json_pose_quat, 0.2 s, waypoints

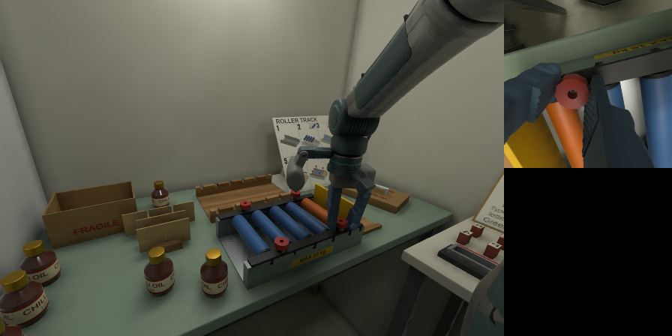R 362 -186 74, -1 -1 -100, 54 84 -1, 27. Base. Camera 60 212 377, 82 -46 -34, -48 -88 3
{"arm": {"position": [0.362, -0.186, 0.074], "rotation": [0.002, -0.284, -0.959, 0.004], "gripper": 0.027}, "base": [0.000, 0.000, 0.000]}

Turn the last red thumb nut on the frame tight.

{"arm": {"position": [0.368, -0.190, 0.073], "rotation": [-0.003, -0.519, -0.855, 0.001], "gripper": 0.018}}
